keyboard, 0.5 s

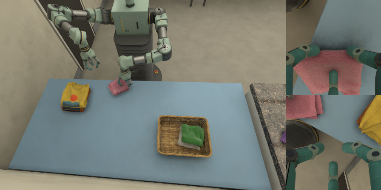R -417 826 725, -1 100 -8, -100 0 8, 36, tips 0 -26 146, 23 13 146, -23 13 146. L -209 1006 690, -13 99 -5, 79 7 -61, 54, tips 0 35 146, 30 -18 146, -30 -18 147. Base. Camera 1835, -6 87 49, 100 7 0

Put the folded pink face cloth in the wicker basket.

L> f3
